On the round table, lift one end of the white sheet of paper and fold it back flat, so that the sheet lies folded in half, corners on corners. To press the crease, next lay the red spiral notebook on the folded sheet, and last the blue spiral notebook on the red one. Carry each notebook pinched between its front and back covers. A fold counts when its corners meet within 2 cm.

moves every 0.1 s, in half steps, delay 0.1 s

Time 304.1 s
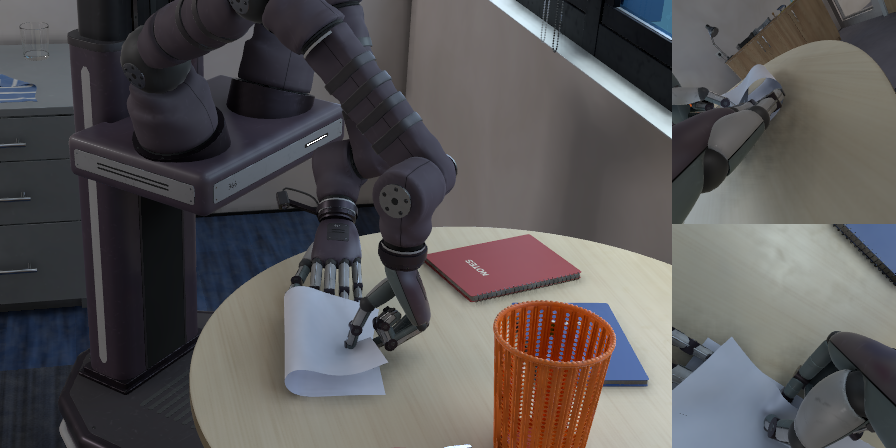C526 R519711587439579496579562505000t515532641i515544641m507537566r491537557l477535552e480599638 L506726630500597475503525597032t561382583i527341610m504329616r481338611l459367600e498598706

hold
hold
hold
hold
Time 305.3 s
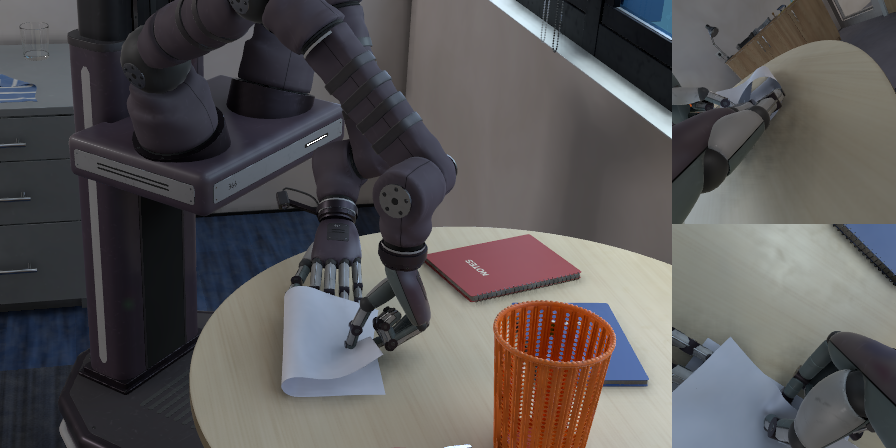C526 R519711587439579496579562504000t515532641i515544641m507537566r491537557l477535552e480599638 L506726630500597475503525597032t561382583i527341610m504329616r481338611l459367600e498598706

hold
hold
hold
hold
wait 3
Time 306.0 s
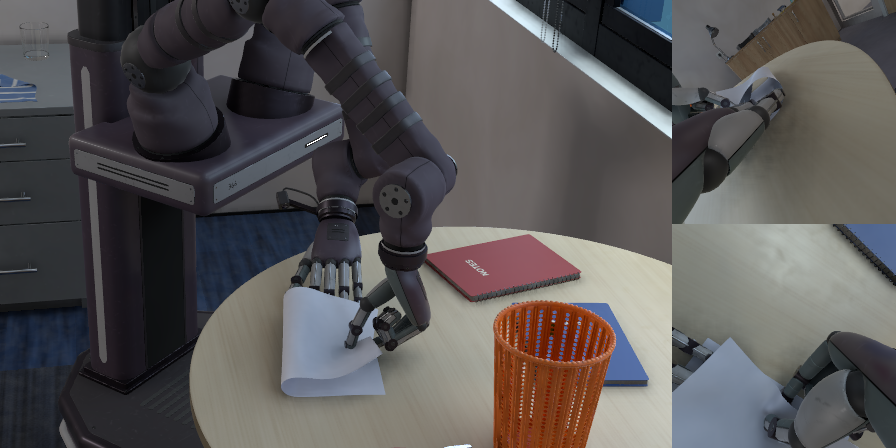C526 R519711587439579496579562504000t515532641i515544641m507537566r491537557l477535552e480599638 L506726630500597475503525597032t561382583i527341610m504329616r481338611l459367600e498598706

hold
Lm500507507
hold
hold
hold
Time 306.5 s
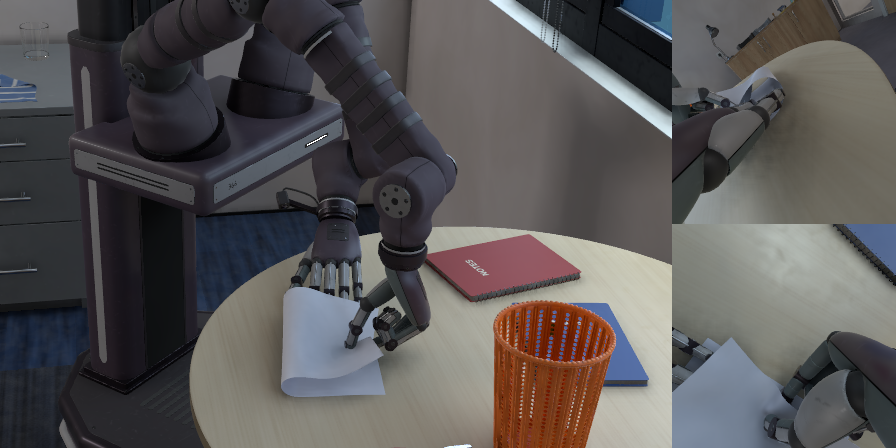C526 R519711587439579496579562505000t515532641i515544641m507537566r491537557l477535552e480599638 L506726630500597475503525597032t561382583i527341610m504329616r481338611l459367600e498598706

hold
hold
hold
hold
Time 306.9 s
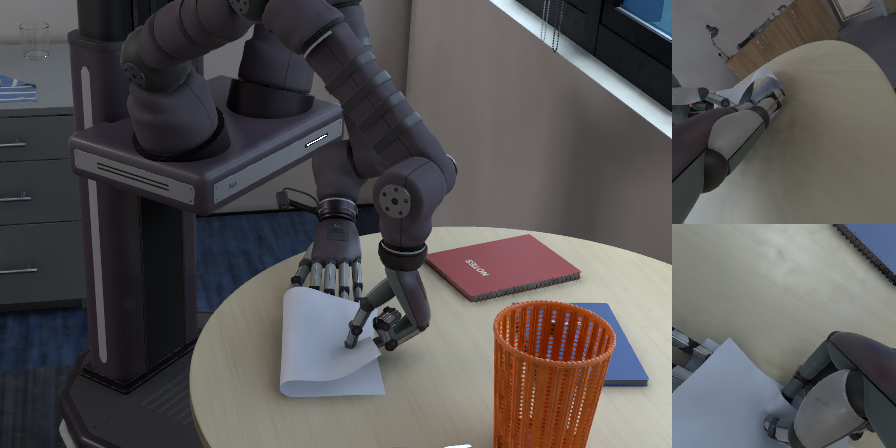C526 R519711587439579496579562505000t515532641i515544641m507537566r491537557l477535552e480599638 L506726630500597475503525597032t561382583i527341610m504329616r481338611l459367600e498598706

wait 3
L500492508
L496482514
L490480536504496502500m499506507e470474511
L483486559504492502500m500503504e441472510
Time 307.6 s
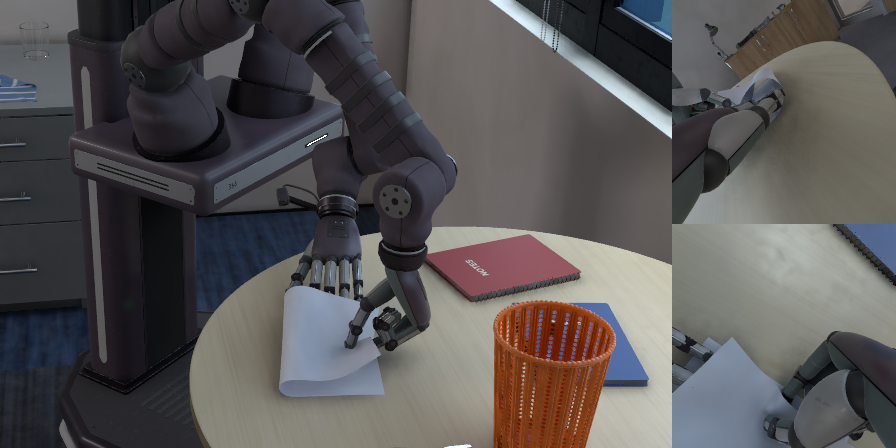C526 R519711587439579496579562505000t516532641i515544641m507537566r491537557l477535552e480599638 L506724631500597476503524597030t561382583i527341610m504333620r481338611l459367600e498597707

L476492575503488500500m500501501e413476506
L476496581501488499500m500499499e412482507
L476496584500488500500m500496495e405488508
L476492581500488500500m500495495e414488513
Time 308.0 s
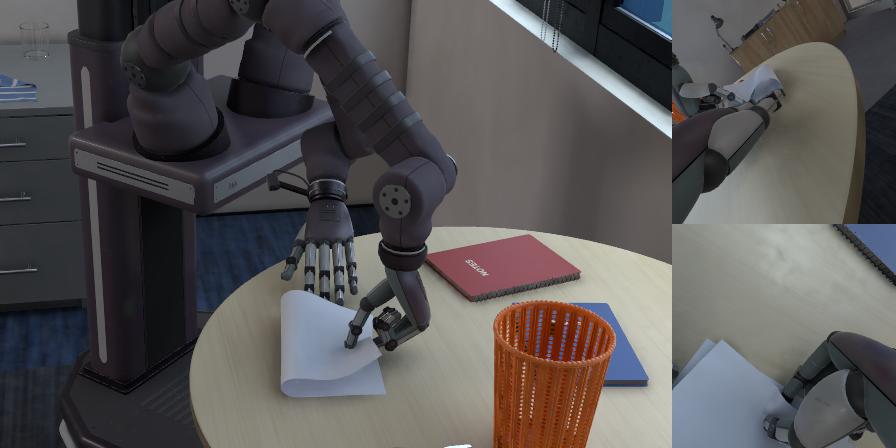C526 R519711587439579496579562505000t516532641i515544641m507537566r491537557l477535552e480599638 L502723645501597477496523597030t561382583i527341610m504333621r481338611l459367600e482592709

L470472562500490500500m500496496
L467448541e443456544
L462426521e446444560
L461420511m500500499
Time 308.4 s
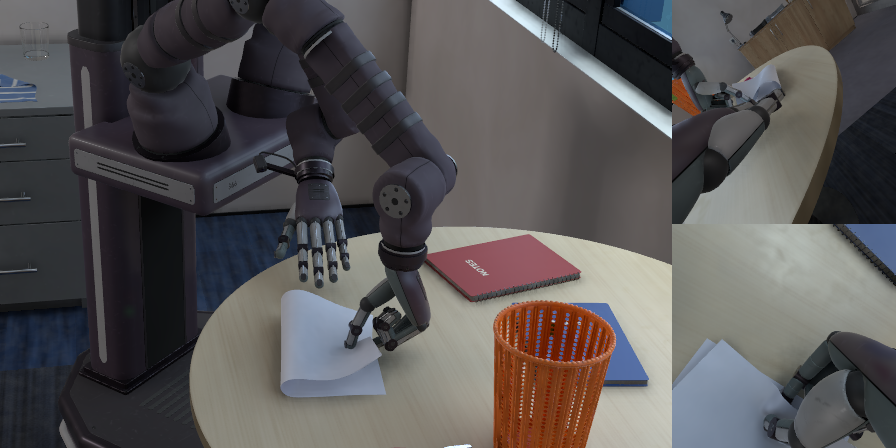C526 R519711587438579496579562505000t516532641i515544641m507537566r491537557l477535552e481599638 L498718653502597477491523597032t561382583i527341610m504329617r481338611l459367600e473588713

L471440504
hold
L496490501
hold
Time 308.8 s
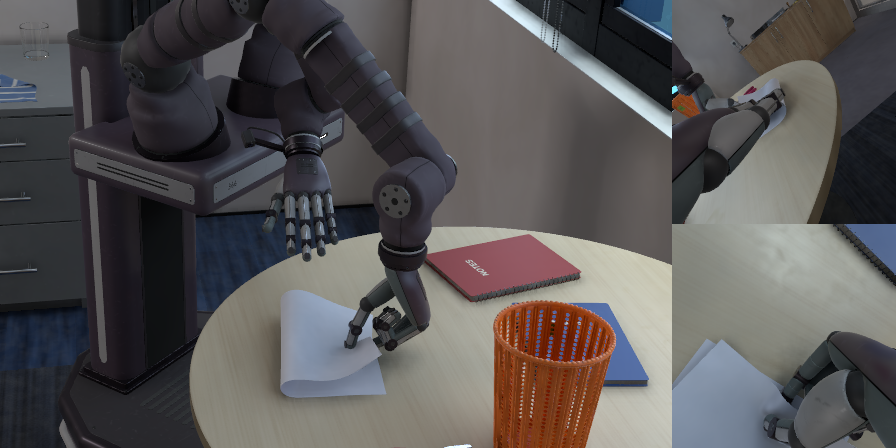C526 R519711587438579496579562505000t516532641i515544641m507537566r491537557l477535552e481599638 L494709654502597477491523597032t561382583i527341610m504329616r481338611l459367600e468580722

hold
hold
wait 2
L498498459
L496498415
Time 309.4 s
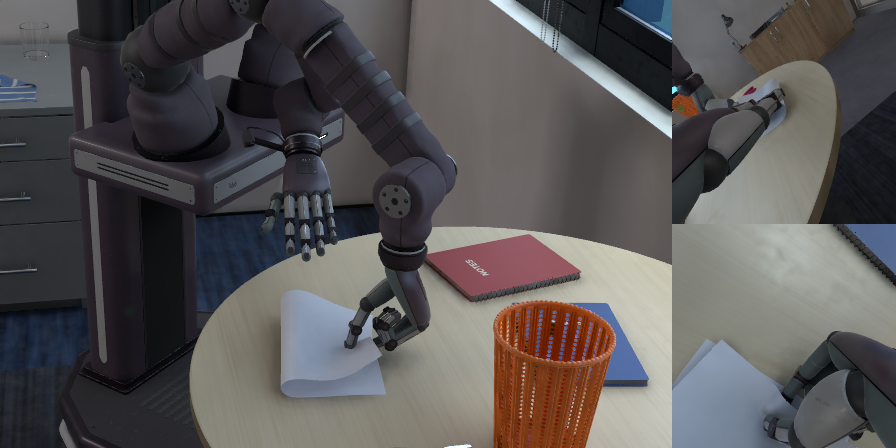C526 R519711587439579496579562505000t516532641i515544641m507537566r491537557l477535552e481599638 L494709653502597478492523597032t561382583i527341610m504329616r481338611l459367600e468580722

L495500381
L492500372e536534459
L494498371e546536458
L494498371e553542457
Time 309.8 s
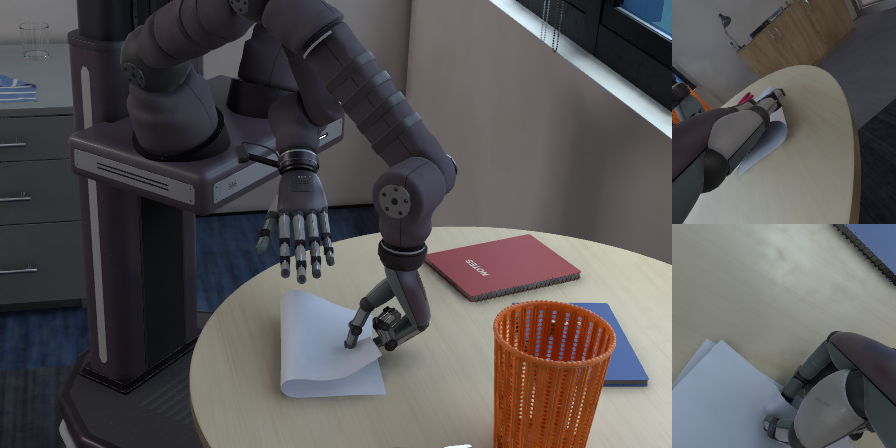C526 R519711587439579496579562505000t516532641i515544641m507537566r491537557l477535552e480599638 L492709634502598478492522597032t561382583i527341610m504329616r481338611l459367600e471584717

L494498371e559548455
L492500375e566554454
L493504388
L493514409
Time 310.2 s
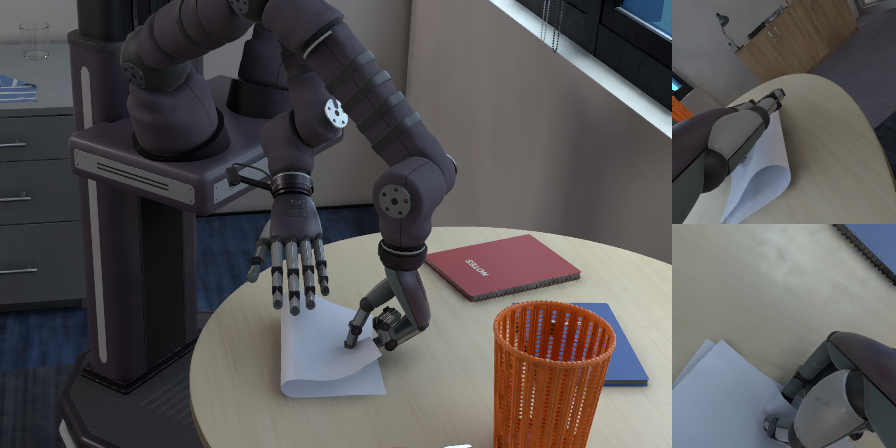C526 R519711587439579496579562505000t516532641i515544641m507537566r491537557l477535552e480599638 L490709610502598478492522597032t561382582i527341610m504329616r481338611l459367600e485594708

L492532440
L489546467
L488556487
L489560494
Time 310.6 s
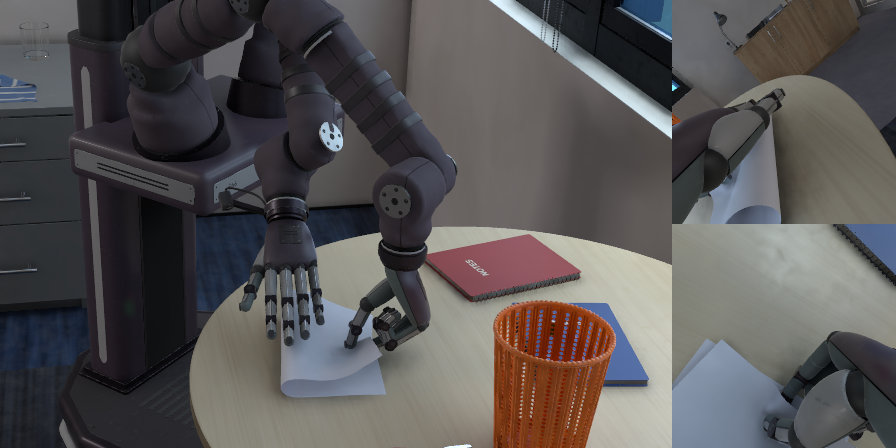C526 R519711587439579496579562505000t516532641i515544641m507537566r491537557l477535552e480599638 L489716602502598478491522597032t561382583i527341610m504329616r481338611l459367600e486603702

L489560497
L490558498
L493540498m500500501
L499516501
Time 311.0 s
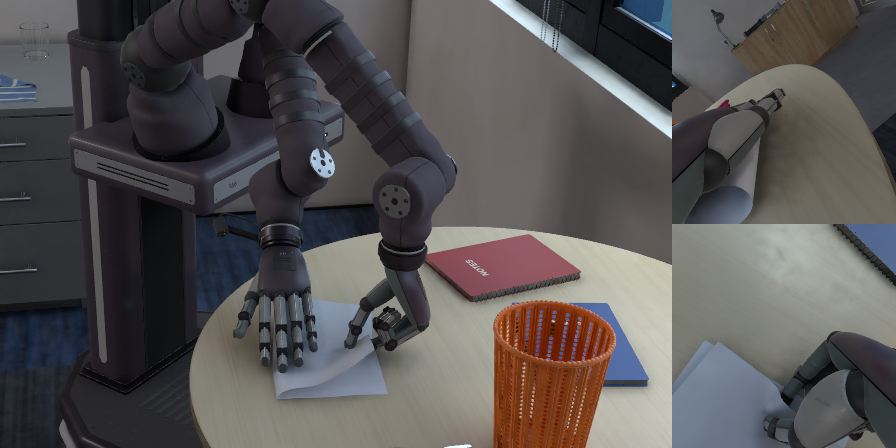C526 R519711587439579496579562505000t516532641i515544641m507537566r491537557l477535552e480599638 L487725601502597478491522597032t561382583i527341610m503329615r481338611l459367600e481609699

L498480507m502502503e512484508
L499452517m502503503r501501501l500496496
L500442535m502503502l500497496
L497450557m501501500
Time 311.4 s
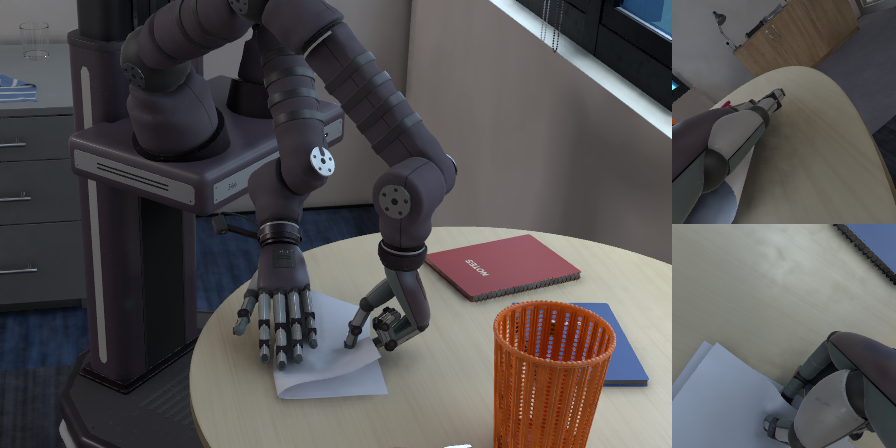C526 R519711587438579496579562505000t516532641i515544641m507537566r491537557l477535552e480599638 L487720603502597477491523597031t561382583i527341610m504330617r482339611l459364597e480605701

L493470582m500499499l500499498
L488484597l500500499e439450537
L488494606e437458535
L491502600
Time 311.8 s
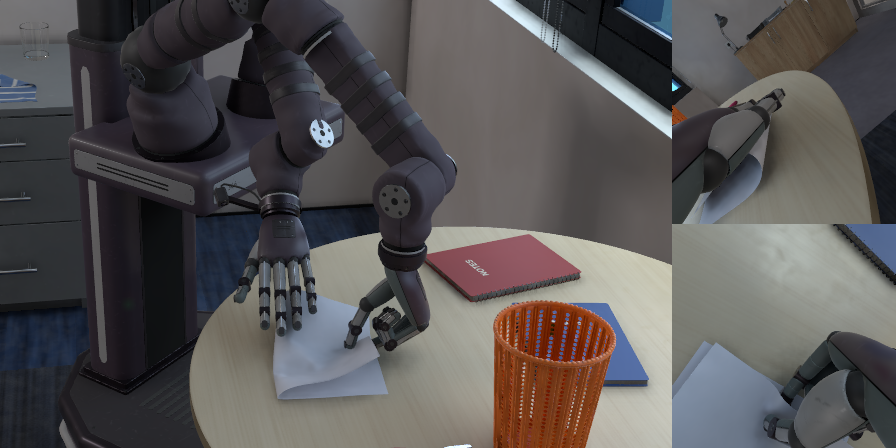C526 R519711587438579496579562505000t516532641i515544641m507537566r491537557l477535552e480599638 L486717617502597477492523597032t561382582i527341610m505329616r482339611l459364596e470596707

L492518577
L493536549
L494550527
L494554514e488538478
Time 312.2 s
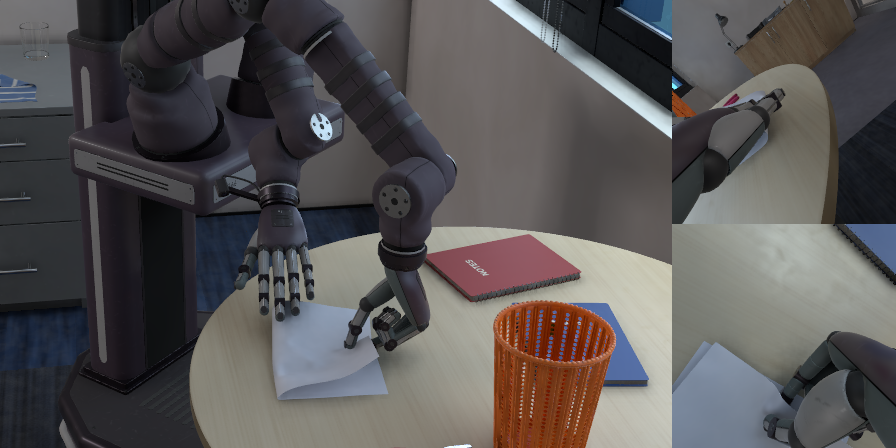C526 R519711587438579496579562505000t516532641i515544641m507537566r491537557l477535552e481599638 L485720627502597477492523597032t561382582i527341610m504329616r482339611l459364596e464596709

L495538507e501528483
L498520504
R493500504501498499500t500513497i501493496m500500502r500499503l501499502
R490494504502496496500t500506498i501501498m500499505r500496508l501498505 Lm499503504
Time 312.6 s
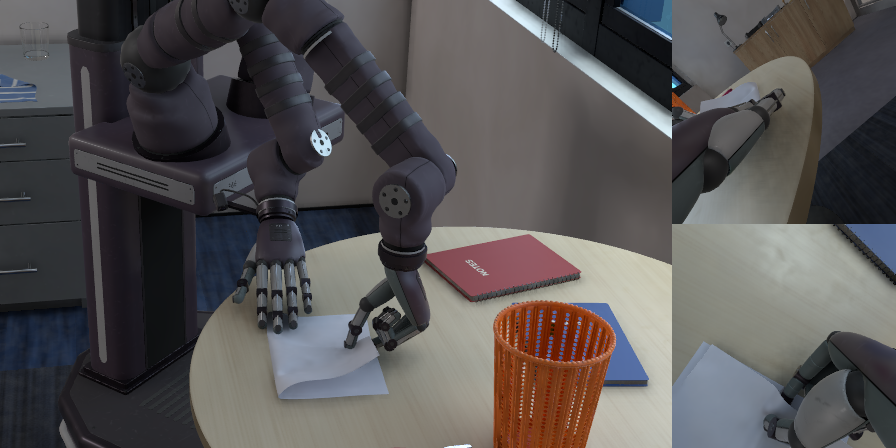C526 R519711587439579496579562505000t516532641i515544641m507537566r491536558l477535552e480599638 L485726628502597476492524597033t561382582i527341610m505327613r482338610l459364596e462601707

R489488502t500496499i500511499m499498512r500497508l501496508
R489484502500496494500t499499499i500506499r500499507l501497507 Lm499504505r499501501
R501482504500498492500t499490500i499513500r500499506l500499506 Lm499505505
R515484505501498486500t499494500i499509501m500500503 Lm499505506
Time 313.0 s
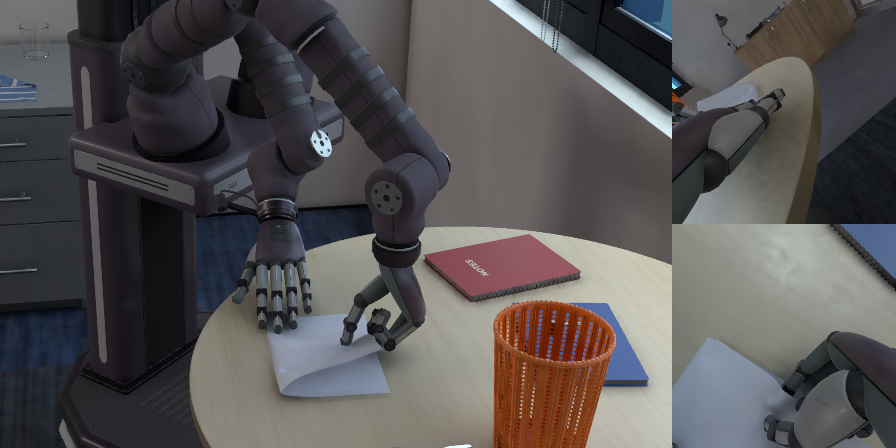C526 R518710587441581495580559507000t515530640i515553640m506535578r491533568l478531561e477596638 L485726628502597476492524597033t561382582i527341610m504327614r482339611l459364596e462601707

R529488506502500482500t500492500i500509500 Lm499505506
R534488504502500479500i500504500 Lm500506506
R528482504503500476500t500495500i500504500 Lm500506506
R522472504503500470500t500495500i500504500 L498500504m500506507
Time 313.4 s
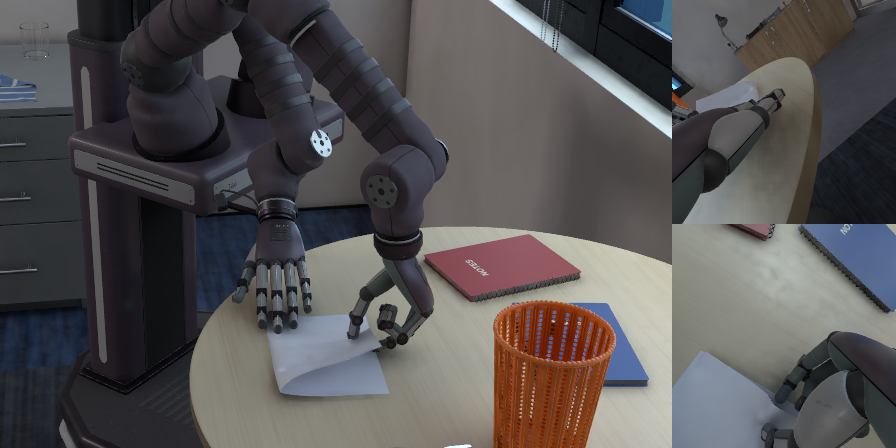C526 R524708587451587496587549508011t515522640i515562640m506535580r491532570l478532563e475595637 L485726628502597476492524597032t561382582i527341610m504328614r481339611l459364596e462601707

R508460503503500465500i500504500 L500476506m500506507
R500450503505500461500t500495500i500505500 L500448506m499507507r501500500
R494444503505500458500 L500426508m499506506
R491440502505500458500t500495500i500504500 L501418518m500499499
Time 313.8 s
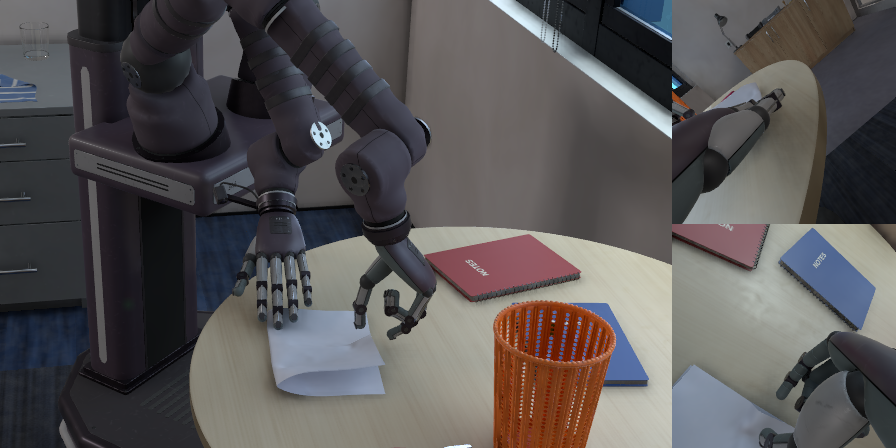C526 R526701587471596497595530509020t514516640i515568640m506535580r491532570l478532563e463589636 L485720628502597477492523597029t561382583i527341610m504335621r482339611l459364596e463595710

R490440501504500456500i500503500 L501426545m501495496e516430550
R490442501505500455500t501495500i500504500 L504438572m501495495e506432557
R493442501506500456500i500503500 L505450601e497436562
R493446501506500459500 L504456618e490438569
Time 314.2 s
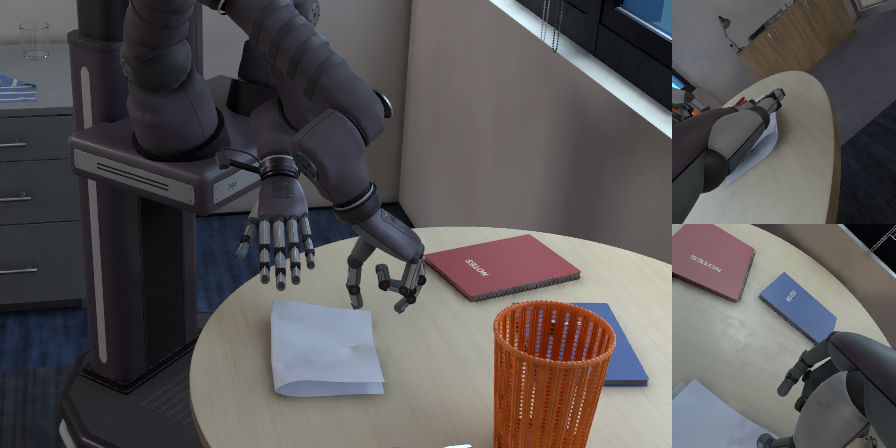C526 R525692587496600499599504509027t515511640i515573640m506535580r491532570l478532563e448584635 L486709638502597477492523597032t561382582i527341610m504330617r482339611l459364596e464584719

R496460501503500470500t500499500 L505458628e491440573
L504460623e494444573
L503472589e499460552
L500486548
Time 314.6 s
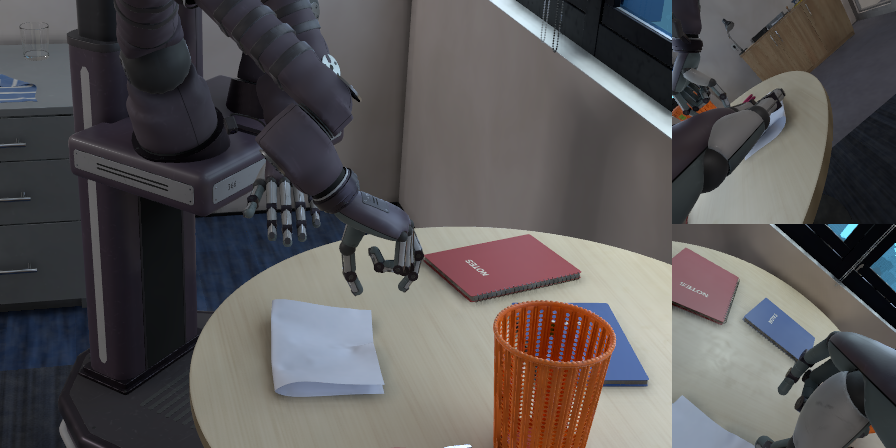C526 R526687587509600500599492509029t515510640i515573640m506535580r491532570l478532563e441584634 L487702658502597477492523597032t561382582i527341610m504329616r482339611l459364596e463575731

R499498501
L498498504
hold
hold
Lt505502501i500501501
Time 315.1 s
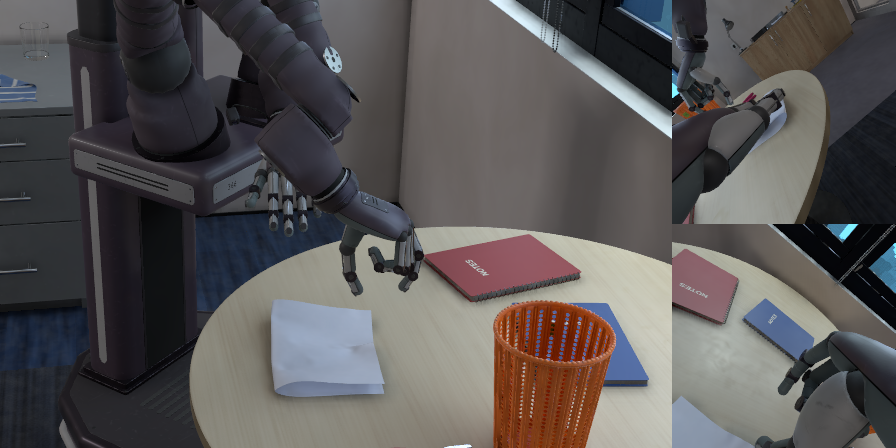C526 R526687587509600500599491509029t515510640i515573640m506535580r491532570l478532563e441584634 L487702660502597477492523597032t561382582i527341610m504329616r482339611l459364596e463574732

Lt527526513i498507506m500504503r500501501
Lt533568533i496512508m500517508r502507505l502500501
Lt504609547i495520511m500526508r504515507l505502504
Lt448628532i496519507m500529502r505521506l508504506
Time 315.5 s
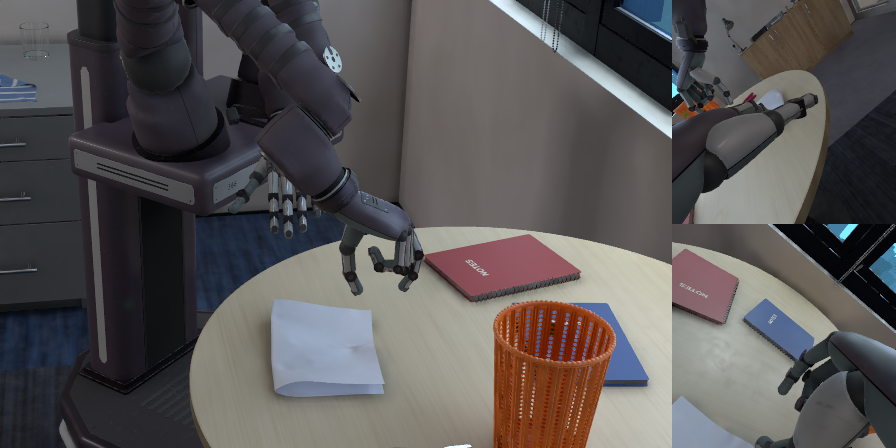C526 R526687587509600500599491509029t515510640i515573640m506535580r491532570l478532563e441584634 L487702660502597478492523597079t593445616i523354620m504347625r484347617l461364597e463574732

Lt423602506i498512504r503518502l508502503
Lt446555491
Lt476522489m499503500
Lt494507494
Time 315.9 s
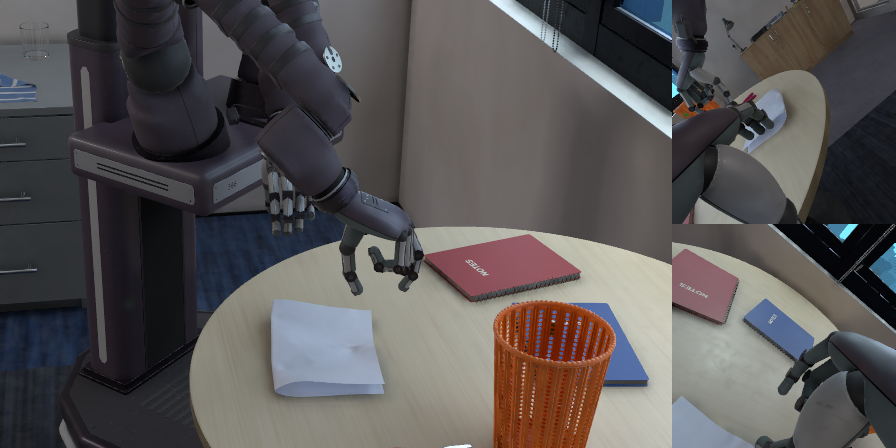C526 R526687587509600500599491509029t515510640i515573640m506535580r491532570l478532563e441584634 L487702660502597478492523597114t522543624i521366624m504365623r487365619l469366600e463574732

R481496491500508497500 L521490500500498500500t493503497m500501500
R447494465499522493500 L558474499500492500500t496501498
R414490441496534490500 L594460496501488501500
R397490428495540488500 L612454496501486501500
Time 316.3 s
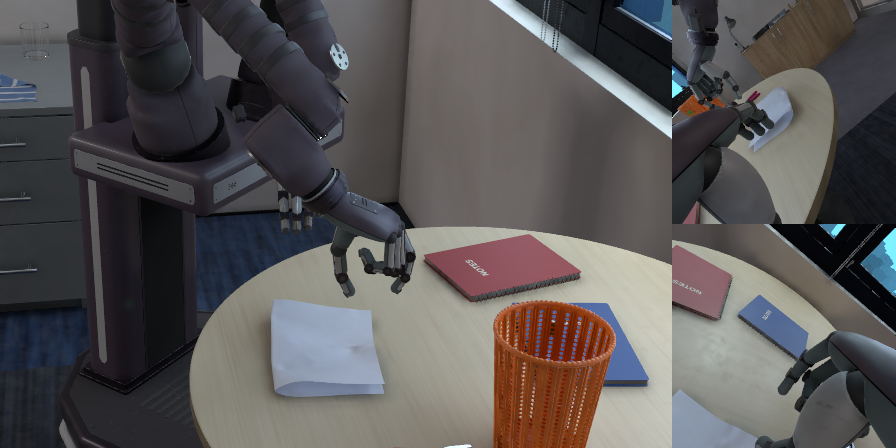C526 R521687584511599499599489502029t515510640i515573640m506535580r491532570l478532563e439583634 L492699659502597478489522597114t515548620i521366624m504366623r487365619l469366600e466573732

R393488427495540488500 L619452497503488500500e599472526
R393490427496540487500 L621452496501488499500e600476530
R392490425496542487500 L621456496501486499500
R395490425496542487500 L621462496501486499500
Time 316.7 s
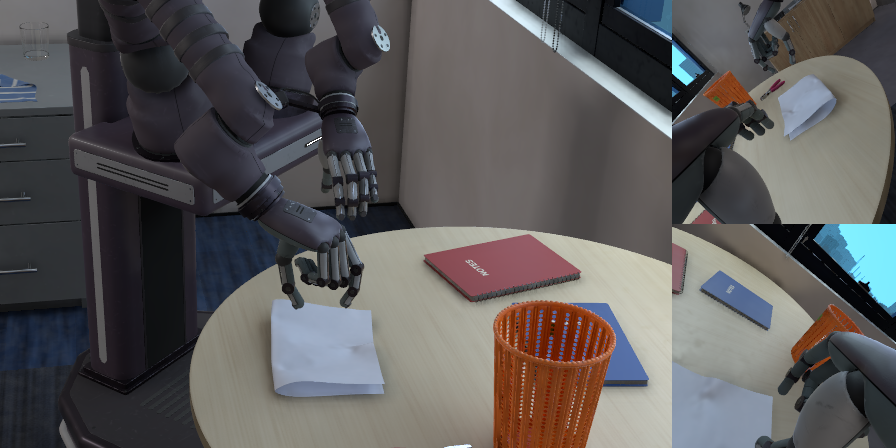C526 R501685570518598493595481477029t515510640i515573640m506535580r491532570l478532563e426581637 L514691658504598479481521596114t515548620i521366624m504366623r487365619l469366600e486567737

R393490424496542487500 L621472496503486500500
R393490427496542487500 L622480495501486501500
R393490427495542488500 L622488495501486501500
R393490427495542488500 L621496496500486500500
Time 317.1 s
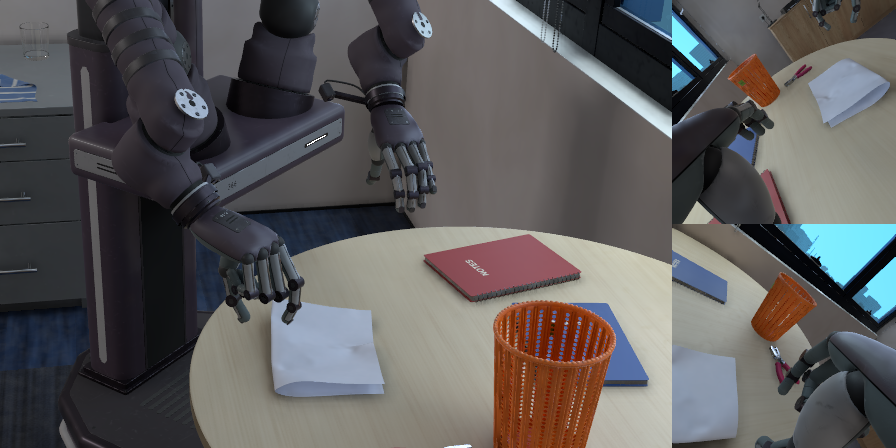C526 R485684558522597487587475457029t515510640i515573640m506535580r491532570l478532563e420581638 L532688656505598481474520595114t515548620i521366624m504366623r487365619l469366600e497567740

R395488425495542488500 L621506496501486499500e571524489
R392490425496542487500 L621516496501486499500
R412492439496534490500 L619522495503486500500
R445494463 L621526496501486501500
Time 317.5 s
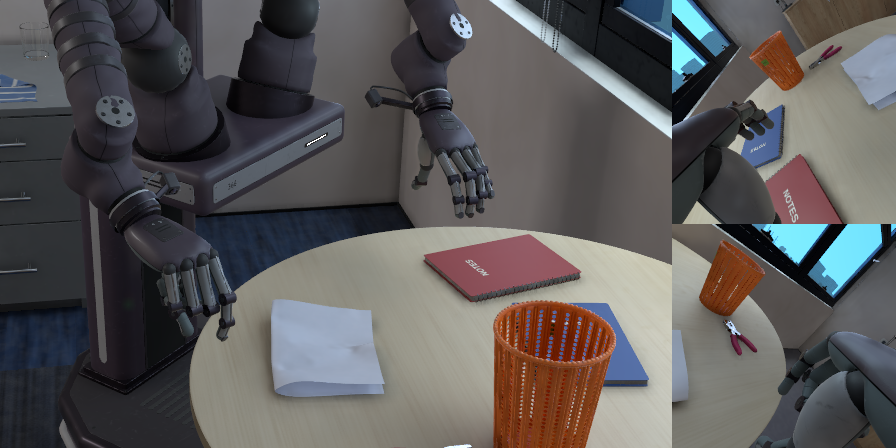C526 R467682545524595478572468438029t515510640i515573640m506535580r491532570l478532563e413582638 L553689655506598482467519592114t515548620i521366624m504366623r487365619l469366600e509571738

R477496486497508497500 L622528495500486500500
L623530496501486499500
L602526496501488499500
R500498503 L561514499
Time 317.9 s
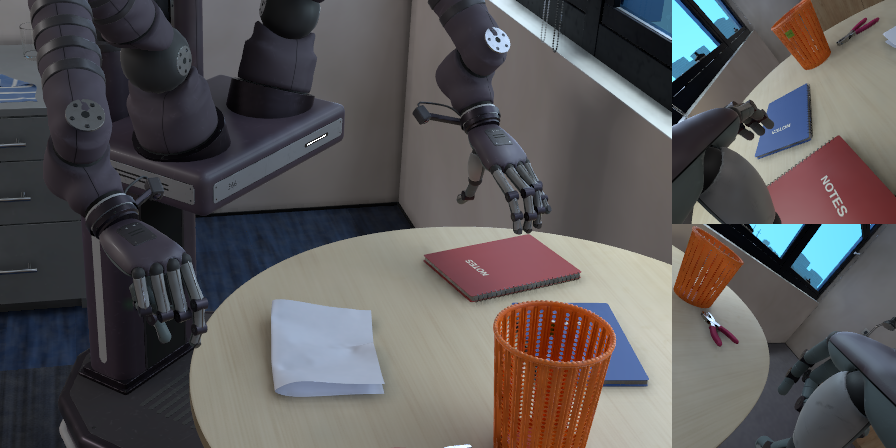C526 R462682542524594476567466434029t515510640i515573640m506535580r491532570l478532563e410583638 L574694654507599484459517590114t515548620i521366624m504366623r487365619l469366600e518578732

hold
L506498500
hold
hold
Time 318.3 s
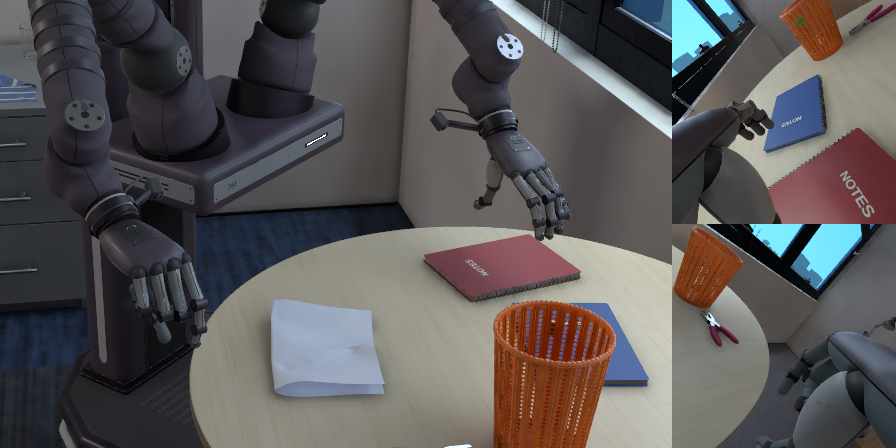C526 R462682542524594476567466434029t515510640i515573640m506535580r491532570l478532563e410583638 L579696653507599485457517589114t515548620i521366624m504366623r487365619l469366600e520582729

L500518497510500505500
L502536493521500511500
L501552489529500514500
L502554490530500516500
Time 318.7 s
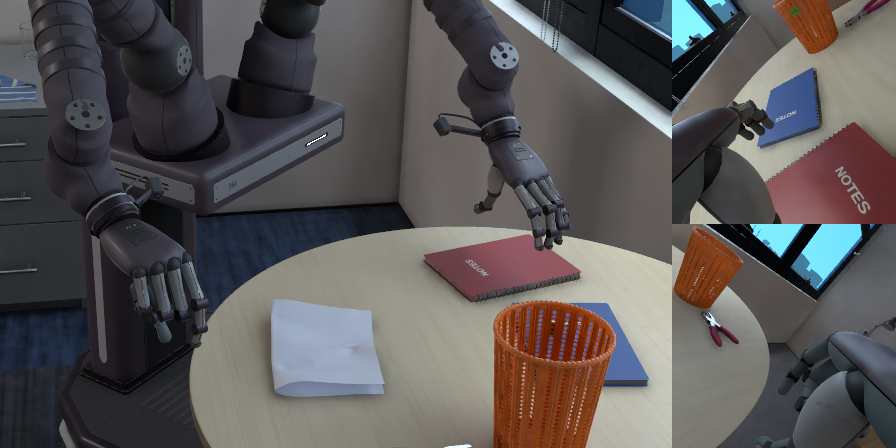C526 R462682542524594476567466434029t515510640i515573640m506535580r491532570l478532563e410583638 L579701652503600494457507590114t515548620i521366624m504366623r487365619l469366600e514588719

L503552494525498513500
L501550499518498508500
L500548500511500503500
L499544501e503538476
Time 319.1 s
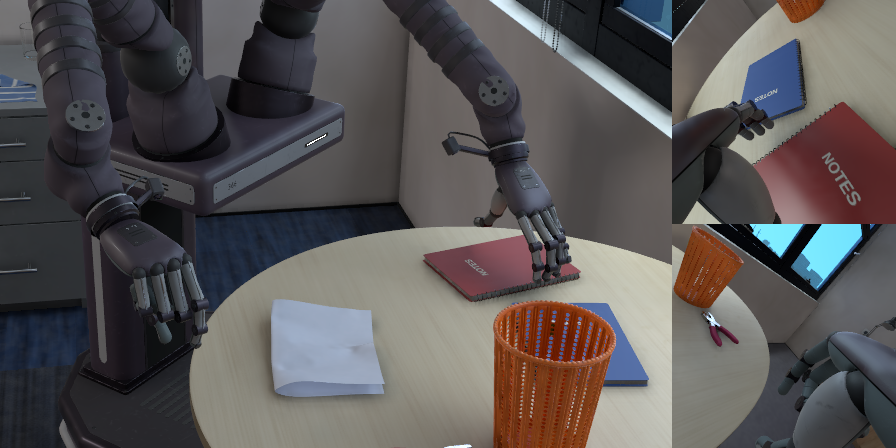C526 R463682542524594476567466434029t515510640i515573640m506535580r491532570l478532563e410583638 L579710652497600506457493590114t515548620i521366624m504366623r487365619l469366600e510598709

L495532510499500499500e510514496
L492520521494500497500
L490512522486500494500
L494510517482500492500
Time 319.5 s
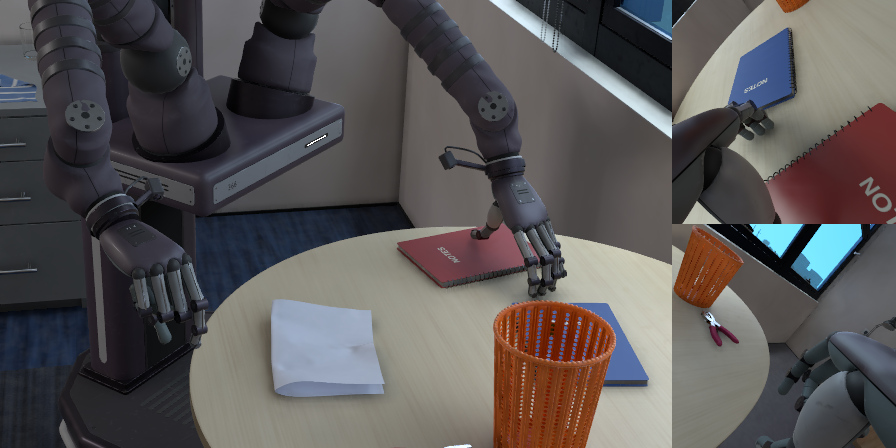C526 R462682542524594476567466434029t515510640i515573640m506535580r491532570l478532563e410583638 L578714653498600505457494590114t515548620i521366624m504366623r487365619l469366600e512600709

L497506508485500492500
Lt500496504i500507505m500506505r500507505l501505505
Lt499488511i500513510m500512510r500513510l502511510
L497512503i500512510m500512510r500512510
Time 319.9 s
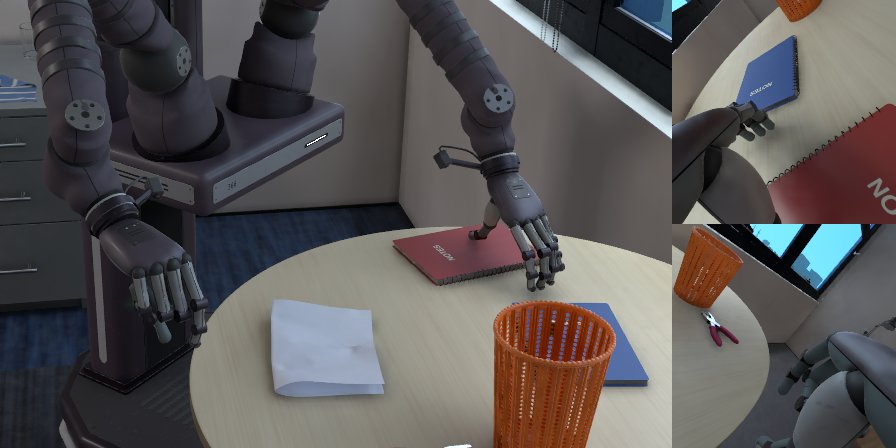C526 R462682542524594476567466434029t515510640i515573640m506535580r491532570l478532563e410583638 L578714654500600500456500590114t515548620i521373629m504372628r487372624l470371605e517595714

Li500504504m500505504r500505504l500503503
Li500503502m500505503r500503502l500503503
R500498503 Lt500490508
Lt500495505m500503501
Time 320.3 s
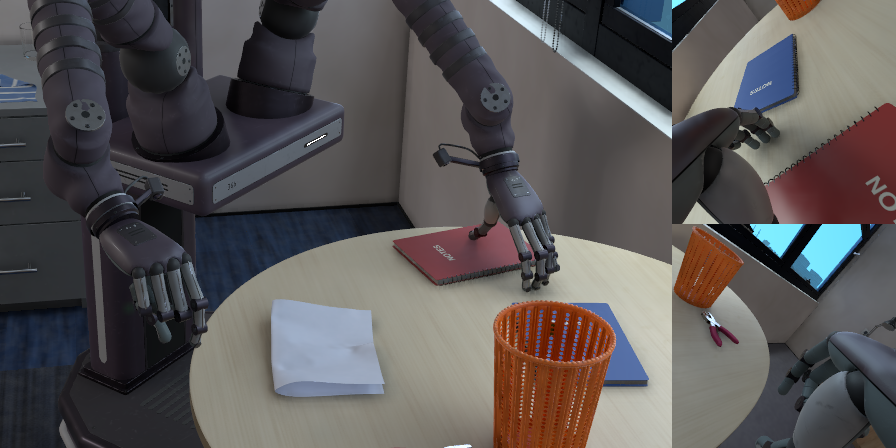C526 R463682542524594476567466435029t515510640i515573640m506535580r491532570l478532563e411583638 L578713655500600501456499590114t516545625i521379634m504376633r487378629l470377610e516595714

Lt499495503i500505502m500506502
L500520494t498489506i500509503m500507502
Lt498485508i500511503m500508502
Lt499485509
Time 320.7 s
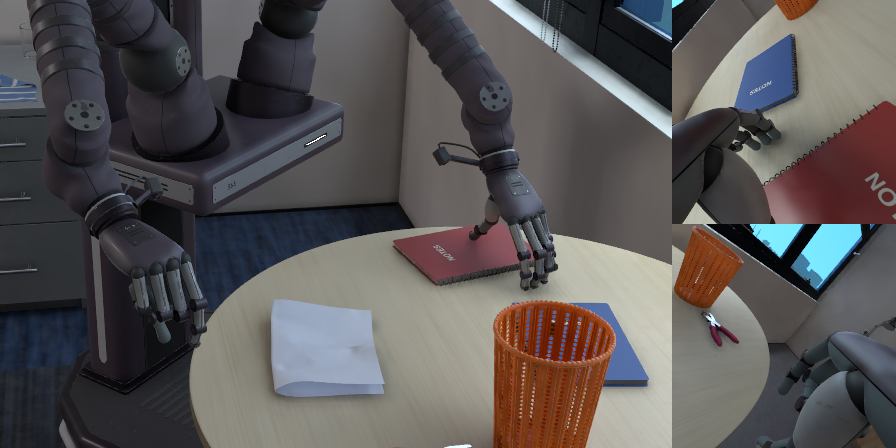C526 R462682542524594476567466435029t515510640i515573640m506535580r491532570l478532563e411583638 L578713655500600501457499590114t517542627i521384635m504382634r487379630l470379612e515595714

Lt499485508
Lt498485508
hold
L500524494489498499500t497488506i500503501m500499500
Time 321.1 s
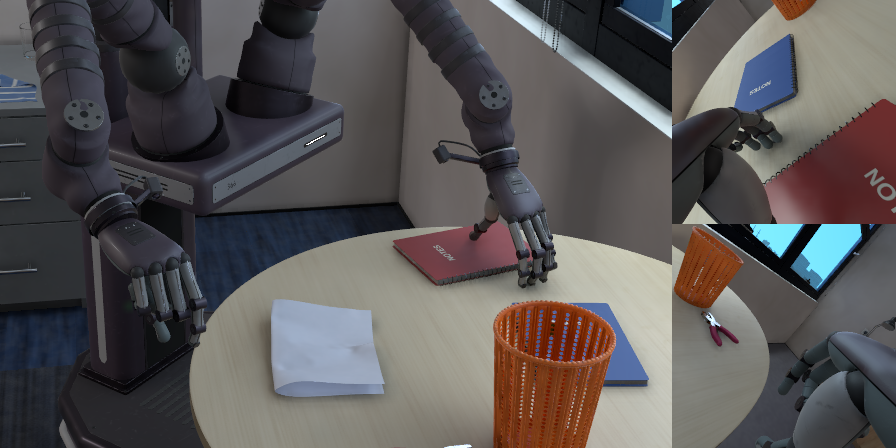C526 R462682542524594476567466434029t515510640i515573640m506535580r491532570l478532563e410583638 L578712656502600503459498591114t519539629i521386636m504386635r487379630l470379612e514595713

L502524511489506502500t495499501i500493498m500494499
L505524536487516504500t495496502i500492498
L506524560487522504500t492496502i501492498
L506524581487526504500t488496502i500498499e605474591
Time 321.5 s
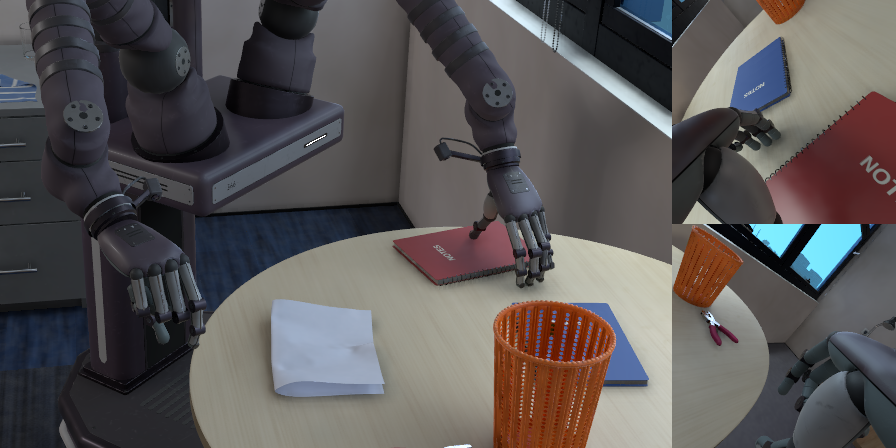C526 R462682541524594476567466434029t515510640i515573640m506535580r491532570l478532563e410583638 L578712660503600505469496595114t526537630i521379634m504380634r487379630l470379612e519593717

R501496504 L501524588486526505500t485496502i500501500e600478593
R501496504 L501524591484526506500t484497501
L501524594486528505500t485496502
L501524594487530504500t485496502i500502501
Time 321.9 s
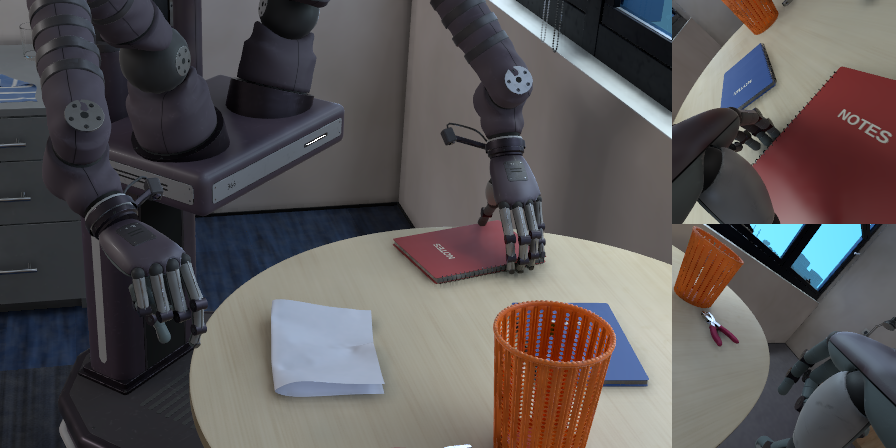C526 R462682542524594476567466435029t515510640i515573640m506535580r491532570l478532563e410583638 L579712671502600504484496599114t520536631i521378634m504380634r487379630l470379612e526589724

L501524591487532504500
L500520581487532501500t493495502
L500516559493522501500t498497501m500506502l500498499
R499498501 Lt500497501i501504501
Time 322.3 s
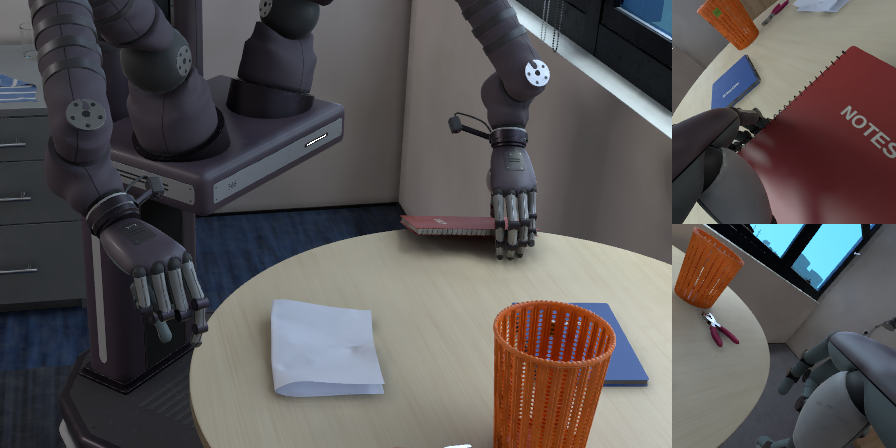C526 R463682542524594476567466435029t515510640i515573640m506535580r491532570l478532563e411583638 L579714684501600499500501600114t507534631i521377633m504375632r487379630l470378611e535587736

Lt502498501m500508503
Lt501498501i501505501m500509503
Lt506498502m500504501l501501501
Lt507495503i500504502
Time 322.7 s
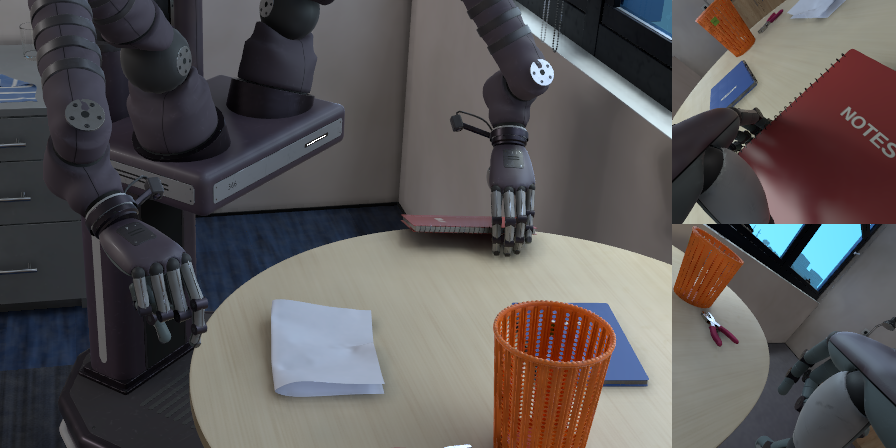C526 R462682542524594476567466434029t515510640i515573640m506535580r491532570l478532563e410583638 L579714686500600497503503600114t508534631i521380634m503376633r487379630l470378611e538587739

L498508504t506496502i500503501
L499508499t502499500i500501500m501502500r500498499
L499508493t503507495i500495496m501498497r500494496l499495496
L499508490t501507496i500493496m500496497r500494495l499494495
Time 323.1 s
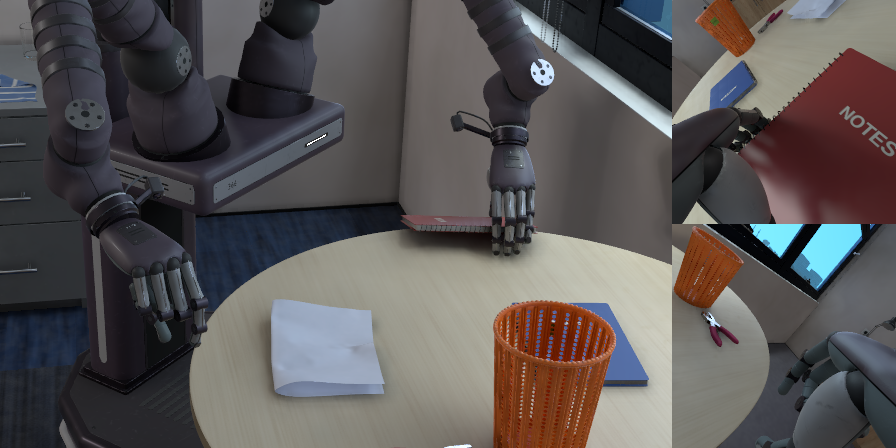C526 R462682542524594476567466434029t515510640i515573640m506535580r491532570l478532563e410583638 L579714686500600497503503600114t513535631i521380633m504378632r487377628l471378611e538587739

L498506486t502511492i499489493m500492495r500492494l499494495
L498504486t501507493i500494496m500492495l499495495
L499502487t503508491i500494495m500491493r500494495l499495495
L501500489t503505493i500497497m500496496l499495495
